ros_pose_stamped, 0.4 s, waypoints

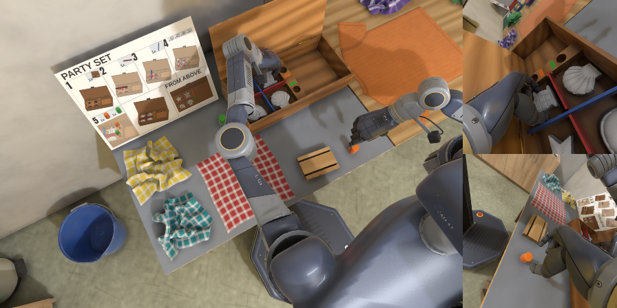R 267 -206 87, 0 0 -100, 17 99 0, 28, tips 15 17 125, 15 77 125, 6 44 74, -10 40 66, -22 39 60. L 629 -76 54, 1 0 -100, -1 100 0, 34, tips 15 -13 124, 15 -79 125, 6 -45 64, -10 -42 57, -22 -42 52. Base. Camera 162 301 946, 29 -14 -95, -47 -88 -1
right_pose: {position: {x: 0.2670, y: -0.2056, z: 0.0873}, orientation: {x: 0.084, y: 0.996, z: 0.001, w: 0.001}}
right_gripper: {position: 0.0278}
right_thumb: {thumb_x: 0.0152, thumb_y: 0.0174, thumb_z: 0.1246}
right_index: {index_x: 0.0151, index_y: 0.0767, index_z: 0.1253}
right_middle: {middle_x: 0.0062, middle_y: 0.0436, middle_z: 0.0743}
right_ring: {ring_x: -0.0097, ring_y: 0.0401, ring_z: 0.0664}
right_little: {little_x: -0.0215, little_y: 0.0391, little_z: 0.0598}
left_pose: {position: {x: 0.6288, y: -0.0755, z: 0.0538}, orientation: {x: -0.006, y: 1.000, z: 0.001, w: 0.003}}
left_gripper: {position: 0.0338}
left_thumb: {thumb_x: 0.0147, thumb_y: -0.0130, thumb_z: 0.1244}
left_index: {index_x: 0.0148, index_y: -0.0790, index_z: 0.1254}
left_middle: {middle_x: 0.0062, middle_y: -0.0445, middle_z: 0.0645}
left_ring: {ring_x: -0.0103, ring_y: -0.0425, ring_z: 0.0570}
left_little: {little_x: -0.0223, little_y: -0.0416, little_z: 0.0516}
base: {forward: 0.0000, left: 0.0000, turn_left: 0.000}

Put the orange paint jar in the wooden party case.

right_pose: {position: {x: 0.2671, y: -0.2058, z: 0.0873}, orientation: {x: 0.084, y: 0.996, z: 0.000, w: 0.001}}
right_gripper: {position: 0.0274}
right_thumb: {thumb_x: 0.0153, thumb_y: 0.0166, thumb_z: 0.1239}
right_middle: {middle_x: 0.0062, middle_y: 0.0437, middle_z: 0.0746}
right_ring: {ring_x: -0.0097, ring_y: 0.0401, ring_z: 0.0665}
right_little: {little_x: -0.0216, little_y: 0.0391, little_z: 0.0595}
left_pose: {position: {x: 0.6284, y: -0.0757, z: 0.0685}, orientation: {x: -0.006, y: 1.000, z: 0.001, w: 0.003}}
left_gripper: {position: 0.0327}
left_thumb: {thumb_x: 0.0147, thumb_y: -0.0135, thumb_z: 0.1244}
left_index: {index_x: 0.0149, index_y: -0.0787, index_z: 0.1254}
left_middle: {middle_x: 0.0062, middle_y: -0.0438, middle_z: 0.0737}
left_ring: {ring_x: -0.0102, ring_y: -0.0416, ring_z: 0.0615}
left_little: {little_x: -0.0220, little_y: -0.0401, little_z: 0.0570}
